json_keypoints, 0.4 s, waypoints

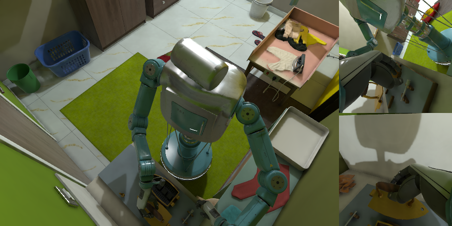R 584 78 178, 13 62 -78, 98 -20 0, 22, tips 14 27 124, 23 64 125, 6 63 125. L 454 271 111, 17 -38 -91, 57 79 -22, 19, tips 15 -30 124, 24 -64 125, 6 -64 125. Base. Camera 621 179 1274, -42 -25 -87, -52 86 1
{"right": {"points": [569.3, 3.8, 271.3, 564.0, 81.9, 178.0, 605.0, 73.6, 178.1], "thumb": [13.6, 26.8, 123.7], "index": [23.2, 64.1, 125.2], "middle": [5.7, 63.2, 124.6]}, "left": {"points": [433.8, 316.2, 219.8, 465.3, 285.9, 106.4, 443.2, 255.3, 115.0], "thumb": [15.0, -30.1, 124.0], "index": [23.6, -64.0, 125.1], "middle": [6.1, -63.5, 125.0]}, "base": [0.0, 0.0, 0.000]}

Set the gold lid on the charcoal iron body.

{"right": {"points": [478.2, -16.7, 311.8, 478.6, 59.5, 218.1, 505.3, 54.4, 218.0], "thumb": [17.1, 44.6, 118.4], "index": [22.0, 53.9, 122.1], "middle": [5.4, 54.2, 121.2]}, "left": {"points": [449.9, 307.8, 205.7, 474.0, 279.3, 90.0, 451.6, 248.9, 99.4], "thumb": [15.2, -29.6, 123.9], "index": [23.6, -64.1, 125.1], "middle": [6.1, -63.7, 125.1]}, "base": [0.0, 0.1, 0.000]}
